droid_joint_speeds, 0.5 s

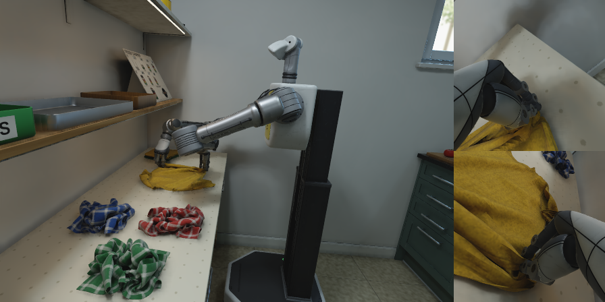R joints 46 34 -40 79 76 -70 -51, 703 -163 824, 10 -6 -99, 9 99 -6, 0, tips 18 45 133, 26 55 136, 3 51 135, -11 49 131. L joints 64 23 -89 109 53 -42 13, 447 -157 826, 0 -3 -100, 4 100 -3, 0, tips 19 -54 131, 27 -58 136, 6 -57 136, -11 -51 132. Torso joints 751. Base. Camera 216 1201 1313, 8 -96 -26, -99 -10 7

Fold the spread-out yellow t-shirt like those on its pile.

[0.00, 0.00, 0.00, 0.00, 0.00, 0.00, 0.00, 0.50, -0.016, -0.114, 0.030, 0.009, 0.098, 0.018, 0.002, 0.078, 0.010, 0.000, 0.054, -0.001, 0.00, 0.00, 0.00, 0.00, 0.00, 0.00, 0.00, 0.50, -0.016, 0.114, 0.032, 0.008, -0.091, 0.018, 0.002, -0.072, 0.010, 0.000, -0.053, -0.002, 0.000, 0.000, 0.000, 0.000]
